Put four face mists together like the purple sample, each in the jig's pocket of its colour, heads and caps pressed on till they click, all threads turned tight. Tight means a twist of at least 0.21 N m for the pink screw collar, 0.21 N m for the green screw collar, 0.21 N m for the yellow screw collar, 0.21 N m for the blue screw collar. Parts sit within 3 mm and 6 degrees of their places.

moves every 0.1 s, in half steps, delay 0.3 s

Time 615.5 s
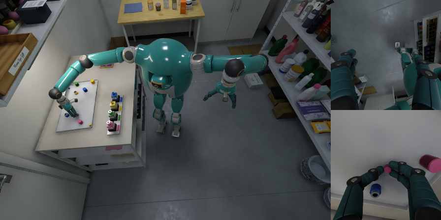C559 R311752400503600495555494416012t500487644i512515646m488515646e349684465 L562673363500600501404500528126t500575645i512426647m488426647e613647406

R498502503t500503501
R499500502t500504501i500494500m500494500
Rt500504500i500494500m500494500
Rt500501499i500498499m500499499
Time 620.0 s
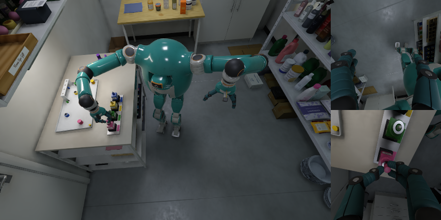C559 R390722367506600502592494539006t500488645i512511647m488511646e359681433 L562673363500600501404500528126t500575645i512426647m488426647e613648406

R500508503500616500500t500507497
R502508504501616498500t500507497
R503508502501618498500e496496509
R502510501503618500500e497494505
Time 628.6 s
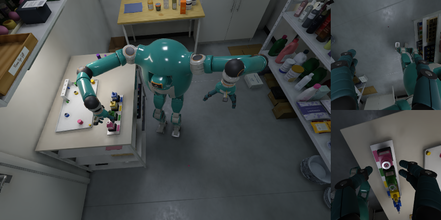C559 R391723367495600506400496496068t500457646i512542647m488542647e361677429 L562673363500600501404500528126t500575645i512426647m488426647e613648406

R500500500500500500500
R500504500
R499514502497500498500
R499528502493500495500
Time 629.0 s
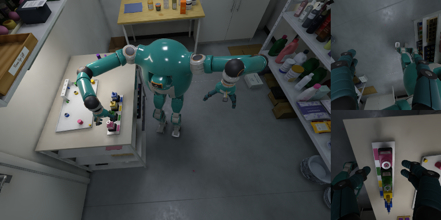C559 R391723367496600506400496494070t500456646i512543647m488542647e361677429 L562673363500600501404500528126t500575645i512426647m488426647e613648406

R497544500492500494500e488514524
R497554500492500494500
R497554500495500497500
R499548502
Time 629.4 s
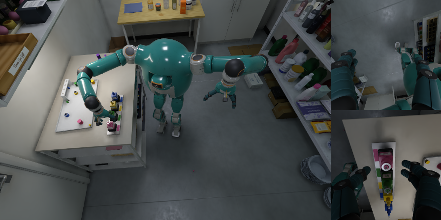C559 R391727367498600503400498494070t500456646i512543647m488542647e359679432 L562673363500600501404500528126t500575645i512426647m488426647e613648406

R500534500498500499500
R500520500
R500508500
hold
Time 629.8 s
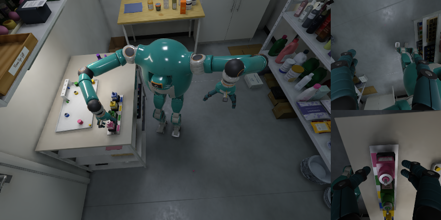C559 R390738367500600500400500494070t500456646i512543647m488542647e358683434 L562673363500600501404500528126t500575645i512426647m488426647e613648406

hold
R500502500
R500506503
R501510506
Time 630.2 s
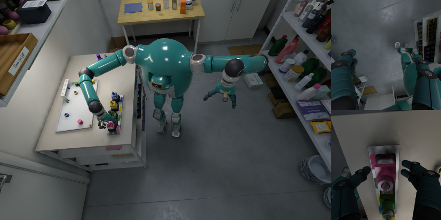C559 R391740367500600500400500494070t500456646i512543647m488542647e358684434 L562673363500600501404500528126t500575645i512426647m488426647e613648406

R500510507
R499510504
R499510504
R501512506
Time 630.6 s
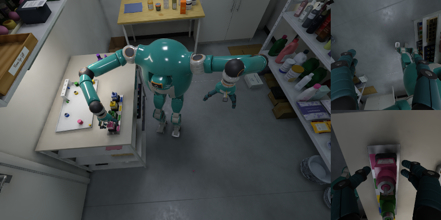C559 R391742368500600500400500494070t500456646i512543647m488542647e358685435 L562673363500600501404500528126t500575645i512426647m488426647e613648406

R501512506502502501500
R500512503
R500510500
R498506496
